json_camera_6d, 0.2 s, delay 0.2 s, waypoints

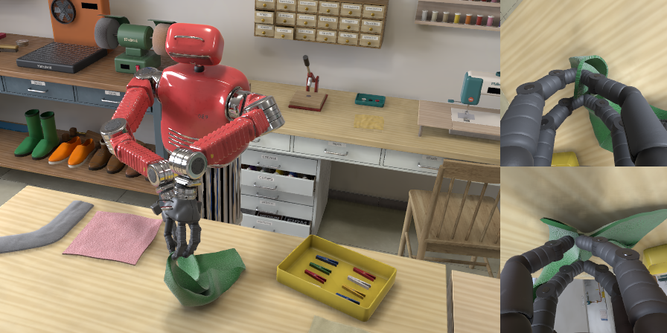R -178 238 1623, 36 93 -6, 87 -31 39, 0, tips 18 -18 145, 18 -1 144, -18 4 147, -18 -5 148. L -183 222 1403, -12 98 17, -59 -21 78, 0, tips 17 0 145, 18 -10 146, -18 -4 147, -18 5 146. Camera 1074, 2 -87 -49
{"right": {"position": [-0.178, 0.238, 1.623], "rotation": [-0.342, 0.190, 0.920, 0.869, -0.308, 0.387], "gripper": 0.000, "thumb": [0.018, -0.018, 0.145], "index": [0.018, -0.001, 0.144], "middle": [-0.018, 0.004, 0.147], "ring": [-0.018, -0.005, 0.148]}, "left": {"position": [-0.183, 0.222, 1.403], "rotation": [-0.797, 0.009, -0.604, -0.593, -0.207, 0.778], "gripper": 0.000, "thumb": [0.017, 0.000, 0.145], "index": [0.018, -0.010, 0.146], "middle": [-0.018, -0.004, 0.147], "ring": [-0.018, 0.005, 0.146]}}

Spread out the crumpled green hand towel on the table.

{"right": {"position": [-0.187, 0.221, 1.617], "rotation": [-0.279, 0.150, 0.949, 0.892, -0.325, 0.314], "gripper": 0.000, "thumb": [0.018, 0.008, 0.132], "index": [0.018, -0.035, 0.118], "middle": [-0.018, -0.036, 0.116], "ring": [-0.018, 0.036, 0.116]}, "left": {"position": [-0.183, 0.222, 1.404], "rotation": [-0.794, 0.014, -0.608, -0.597, -0.208, 0.775], "gripper": 0.000, "thumb": [0.019, -0.025, 0.128], "index": [0.018, 0.028, 0.120], "middle": [-0.018, 0.035, 0.117], "ring": [-0.018, -0.033, 0.117]}}
